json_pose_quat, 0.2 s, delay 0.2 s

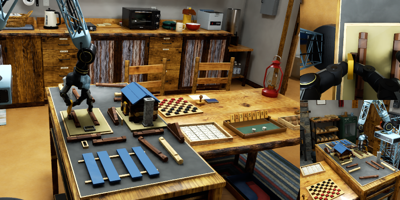R 437 9 971, -23 25 -94, 97 1 -24, 3, tips 0 -14 175, 30 94 176, 0 12 178, -30 94 176. Camera 226 -1469 1564, 37 86 -36, 93 -37 7
{"arm": {"position": [0.437, 0.009, 0.971], "rotation": [0.175, -0.702, -0.690, -0.006], "gripper": 0.003, "thumb": [0.000, -0.014, 0.175], "index": [0.030, 0.094, 0.176], "middle": [0.000, 0.012, 0.178], "ring": [-0.030, 0.094, 0.176]}}

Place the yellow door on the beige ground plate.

{"arm": {"position": [0.439, 0.007, 0.963], "rotation": [0.167, -0.706, -0.688, -0.021], "gripper": 0.000, "thumb": [0.000, 0.014, 0.160], "middle": [0.000, -0.031, 0.151]}}
